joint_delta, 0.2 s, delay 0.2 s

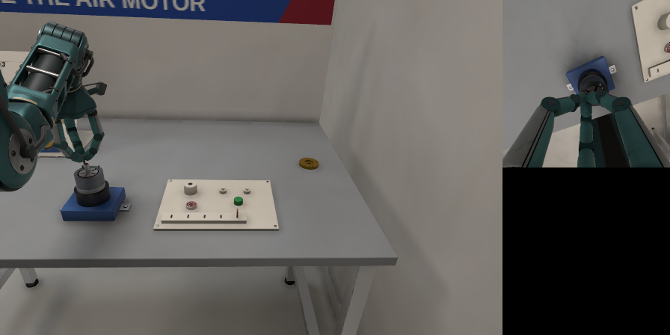R joints -33 -1 114 21 -80 146, 342 216 134, 1 -3 -100, -36 -93 2, 0, tips 0 -7 151, 8 5 152, -7 4 152. Torso joints 826. Base. Camera -48 -414 485, 76 42 -49, 50 -86 4

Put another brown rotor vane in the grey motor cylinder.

R504497496505508495499t500504498i493496496m506496497 B500500500
